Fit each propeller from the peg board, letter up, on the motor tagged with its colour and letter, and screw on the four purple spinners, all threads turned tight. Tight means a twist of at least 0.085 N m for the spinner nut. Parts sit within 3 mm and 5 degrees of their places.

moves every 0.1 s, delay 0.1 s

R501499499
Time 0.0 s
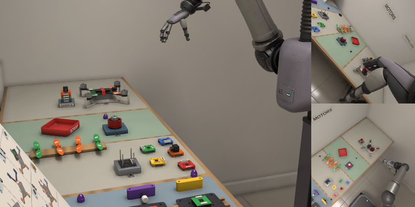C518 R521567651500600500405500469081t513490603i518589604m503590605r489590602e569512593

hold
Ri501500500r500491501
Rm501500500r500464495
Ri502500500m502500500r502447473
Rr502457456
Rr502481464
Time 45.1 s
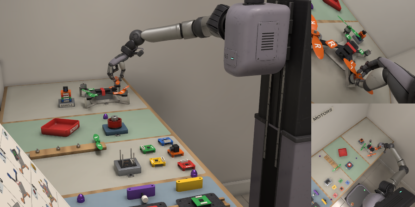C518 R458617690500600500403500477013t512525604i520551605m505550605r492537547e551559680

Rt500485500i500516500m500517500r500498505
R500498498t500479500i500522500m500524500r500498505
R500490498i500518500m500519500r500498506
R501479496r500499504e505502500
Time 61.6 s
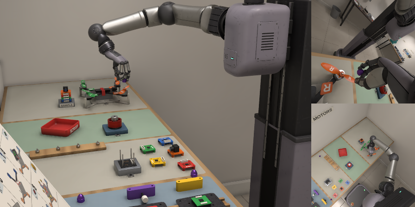C518 R467606648500600499590500456013t512528605i523562607m504545602r492533555e515544665

R506518515501488500500i494471490m503524506
R503512506i493470489m503524507
R501507501i490470488m504523506
Ri491471488
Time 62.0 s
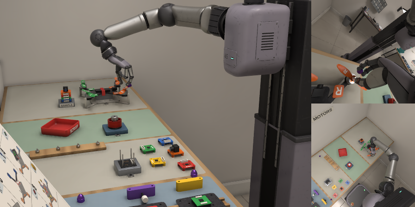C518 R469611654500600500595500469015t512528605i519547604m504564609r492533555e515545665

Ri501504502m501490498
Ri502514507m498483497
Ri502515506m498484496
Ri502510503m499491497
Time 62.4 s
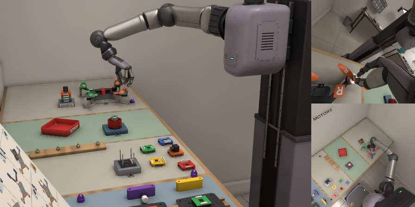C518 R469612654500600500595500469010t512528605i518544603m506557607r492533555e515545665

hold
Ri501502501
hold
hold
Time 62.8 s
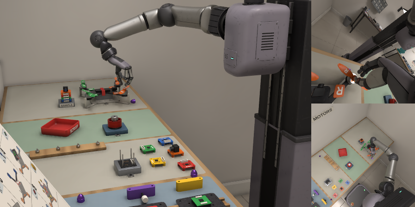C518 R469612654500600500595500469010t512528605i520551605m506551605r492533555e515545665

hold
hold
hold
hold
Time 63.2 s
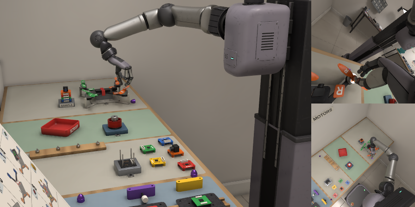C518 R469612654500600500595500469010t512528605i520551605m506551605r492533555e515545665

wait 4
Rt500499500i500502501
Rt500491501i500511502m499495497
Rt500477502i497525502m498485480
Rt500468499i494532498m499485466
Rt501471497i495526496m500493466
Rm501502480
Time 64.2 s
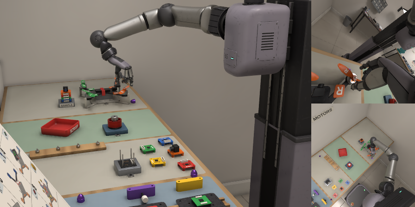C518 R469612654500600500595500469035t512508607i517575608m504536585r492533555e515545665

Ri497506498m501501491
Rm501500496
Ri499500500
R503495500499502500500t500511501i500492502m500500499
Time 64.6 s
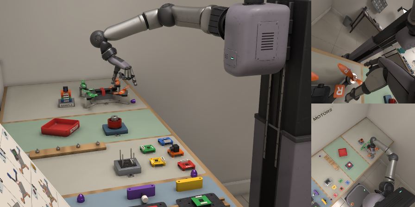C518 R469612654500600500595500469060t513490604i513589604m505536563r492533555e515545665

R506488501496506501500i500488502
R513484503491516504500t500514501i500489501
R523485506484528509500t500511500i500489500
R531492509479540514500t500511500i500490500
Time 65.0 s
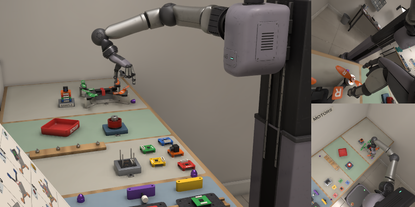C518 R470609654499600497593500464043t513502605i513578606m505536562r492533555e518545667

R535500509475547519500t500510500i500490500
R534509507476549522500t500503500i500496500
R529518504480547523500t500502500i500495500
R521526502485538519500t500502500
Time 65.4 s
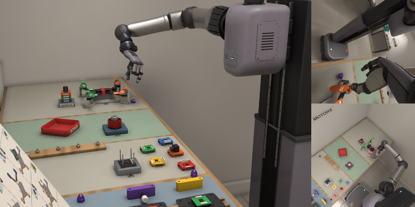C518 R479609657475595479567501426026t513513605i513567606m505536562r492533555e543550680

R513533500491526513500t500504499i500493499
R506534500t501516497i502483496m500500498r500500498
R502529500498506503500t499500500i500501500m500501500r500501500
R500521500m500500501
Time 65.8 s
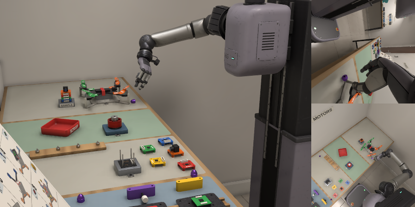C518 R484617657452586480538500408016t513519604i513558605m505536562r492533555e563557681

R500512499t499493501m500500501r500500501
hold
R500502499
hold
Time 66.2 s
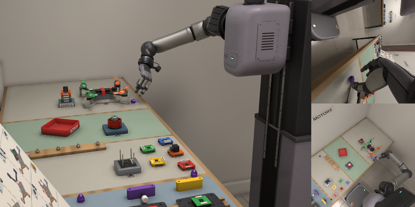C518 R484623657451585480537499407022t512515605i513563606m505537563r492534555e562558681

hold
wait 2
R496504497
R492510495501499500500
R489515494
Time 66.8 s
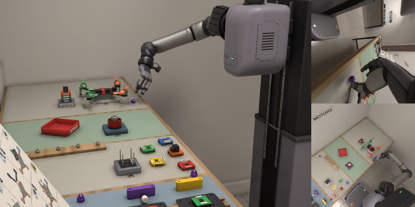C518 R483623657451585480537499407022t512515605i513564606m505537563r492534555e562558681

R488518495501498500500
R490516496
R493513497
R496508497
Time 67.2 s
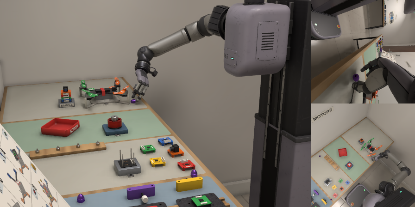C518 R480629656451585480538500408022t512515605i513564606m505537563r492534555e556558681

hold
hold
hold
hold
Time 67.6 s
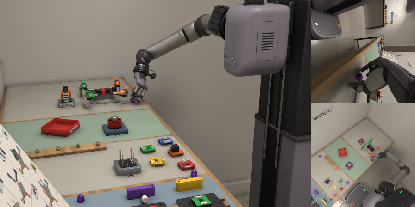C518 R479631656451585480538500408022t512515605i513564606m505537563r492534555e553557681

hold
hold
R499499498
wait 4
Rt500510500i499491500
Rt500513500i500488500
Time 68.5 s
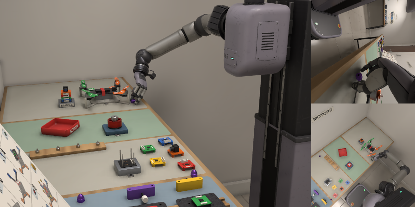C518 R479631655451585480538500408022t512516605i513563606m505537563r492534555e553557681

Rt500512500i500488500
Rt501505499i501494499m500500499
Rt501507498i501492498m500500497r500500497
Ri501493497
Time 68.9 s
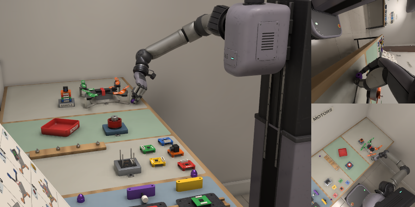C518 R479631655451585480539500408006t513526605i513553606m505537562r492534555e553557681

Rt500508498i501492498m500500497
Rm500500497r500500498
Rr500500498
R501499499t501508498m500500497r500500498
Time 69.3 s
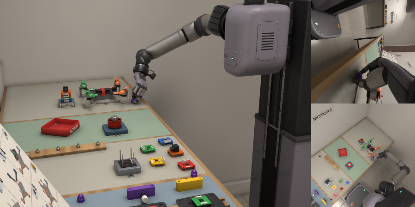C518 R479631655451585480538500408006t512526605i513552606m505537558r492534552e553557681

R504495496
R507491490m500500497r500501498
R511488476
R514488462
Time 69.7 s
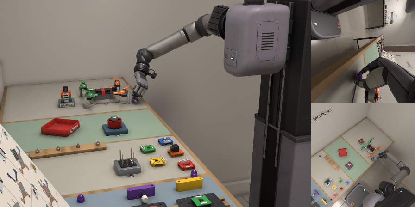C518 R480629654451585480539500408006t512526605i513552606m506537555r492534550e555557681

R513489450
R509492443r500501499
R502495440
R496499440
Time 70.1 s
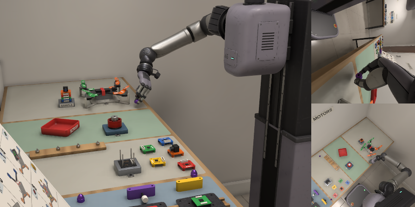C518 R483626639451585480538501408006t512526605i513552606m506537554r492535548e559557681

R490505445
R485509452
R486511465
R490511479
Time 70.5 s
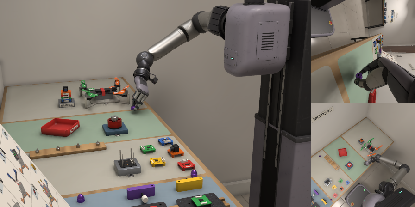C518 R480628622451585480539500408006t512526605i513552606m506537554r492536548e549554681

R494508490
hold
R499502498499500501500
hold
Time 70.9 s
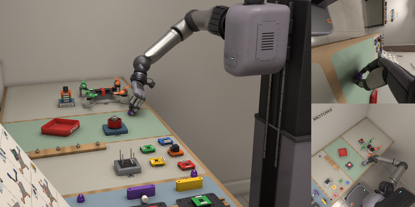C518 R478631619451585480538500408006t512526605i513552606m506537554r492536548e542553679

hold
R501499499500500500500
hold
hold
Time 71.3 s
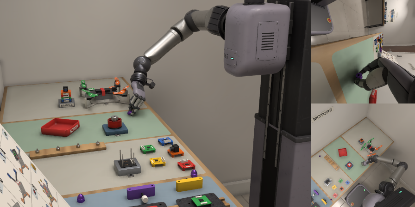C518 R478631619451585479539500408006t512526605i513552606m506537554r492536548e542553679

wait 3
Rt501504499i501496499
Rt499500500i500499500
Rt500498500i500502500
Rt500497500i500503500
Rt500496500i499504500
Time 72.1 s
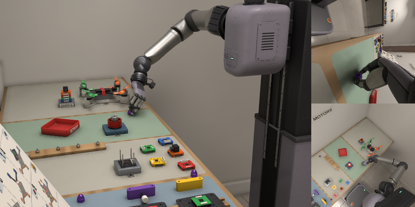C518 R478631619451585479539500408008t512525605i513553606m506537554r492536548e542553679

R500500499501500499500t500493500i499508500m500500502r500499502
R499499499504500492500i500506500r500499504
R498498499508500483500m500500506r500499505
R496497498513500471500r500499504
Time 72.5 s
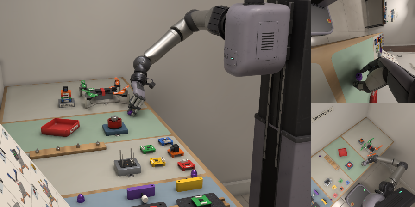C518 R478631619453586480539500408017t512519605i512560606m506537556r492535550e541552679

R494498498517500461500m500500505r500499503
R492498497520500454500
R492499497521500451500
R492500496522500451500r500500501
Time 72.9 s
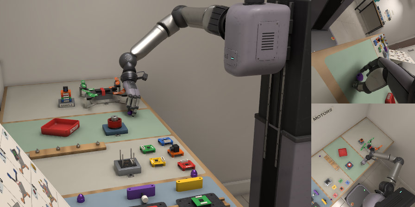C518 R478631619487599494539500408019t512517605i513562606m506537561r492534554e525547672

R492500495521500453500i500499499
R494501494518500460500t501500500
R496501494514500469500
R498501495508500480500
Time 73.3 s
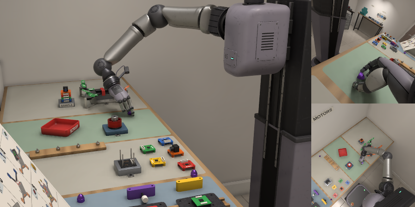C518 R476631619542589518539500408019t512517605i513561605m506537562r492534555e500548647

hold
R501499499
hold
hold
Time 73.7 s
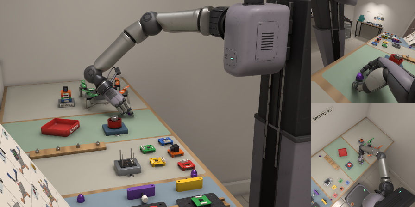C518 R476631618553582522539500408019t513517605i513561605m506537562r492534555e498551643

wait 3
R501499500
hold
hold
R502499500t500509500i500493501
Rt500512500i501490501
R503499499t500504500i500495500
R502499499t500507498i500493498m500500499r500500499
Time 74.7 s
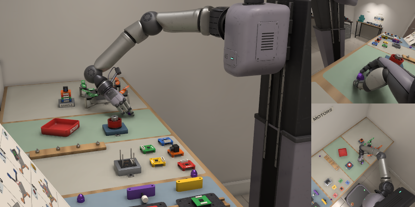C518 R477631618553582522539500408010t513524605i513556606m506537562r492534555e498551643

Rt501509497i501492497m500500497r500500497
Rt500509498i501493498
Rm500500497
Rm500500497r500500498
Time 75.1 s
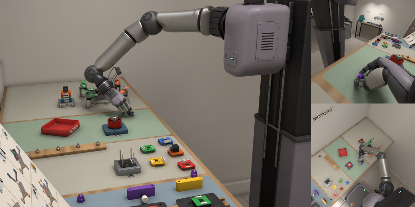C518 R477631618553582522539500408005t513527604i513553605m506537560r492534553e498550643

Rt501507498r500500498
Ri501493498m500500497r500500498
R501497500499500503500
R502496500497500508500r500501498
